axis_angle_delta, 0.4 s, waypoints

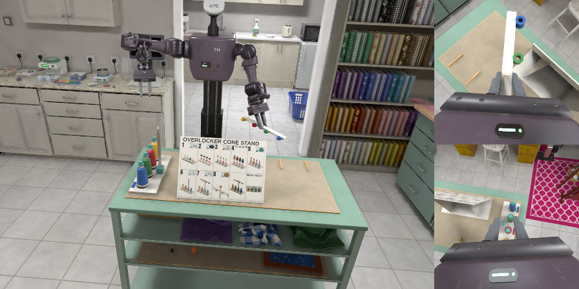R 606 -298 1273, 56 14 -82, 26 -97 1, 30. L 557 319 1113, 40 34 -85, 64 -77 0, 22. Base. Camera 2135 146 1808, -89 -4 -46, -6 100 4

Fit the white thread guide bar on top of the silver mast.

right position: 0.0 -0.1 0.0; rotation: 0.10 -0.24 -0.96 0.7
left position: 2.1 -4.4 4.8; rotation: 0.01 0.02 -1.00 9.4; gripper: 1.0
base: 0.0 0.0 0.0
